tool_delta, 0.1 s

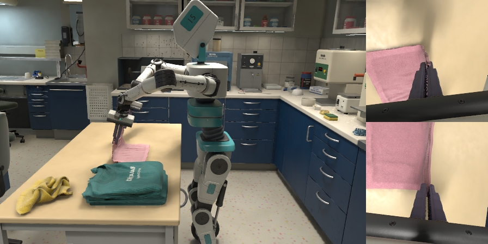R -350 513 1768, -28 93 -24, -96 -27 6, 6. L -350 524 1516, -28 94 20, -96 -27 -6, 3. Base. Camera 1442, 0 26 97, 100 -2 0

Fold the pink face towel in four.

R501487495497500500502 L499489495497500500497 B500500500
